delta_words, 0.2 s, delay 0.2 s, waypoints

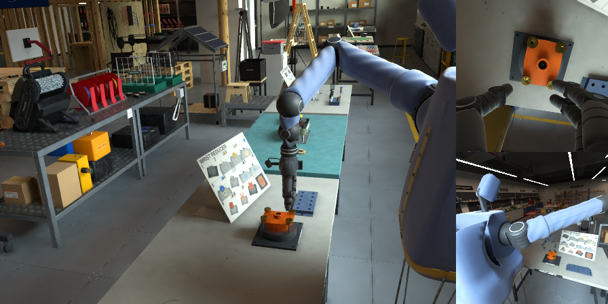R 193 700 1417, -1 100 0, 18 0 98, 69, tips 0 -46 177, 15 45 178, -15 45 178. Base. Camera 871, -2 33 94, 100 5 0

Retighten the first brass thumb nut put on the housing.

R left 7 up 56 away 72 ccw 1 open 2t500499500i500501500m500501500 B500500500
